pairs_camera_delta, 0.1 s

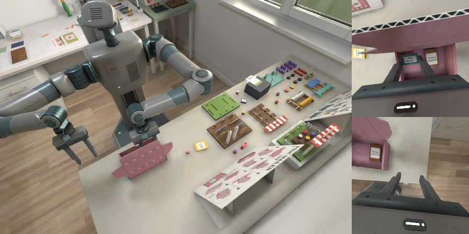R -423 194 882, 18 75 63, -87 42 -25, 66. L -117 178 942, 19 75 64, -87 43 -24, 55. Base. Camera 941, -6 -60 -80

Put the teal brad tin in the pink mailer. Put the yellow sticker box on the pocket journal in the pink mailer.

R: position x=-1 y=+0 z=+0 rotation rx=+0.0 ry=-0.1 rz=+0.1 | L: position x=+0 y=+48 z=+42 rotation rx=-0.8 ry=+0.1 rz=+0.2 grip=-10 | base forward=+0 left=+0 turn_left=+0.0
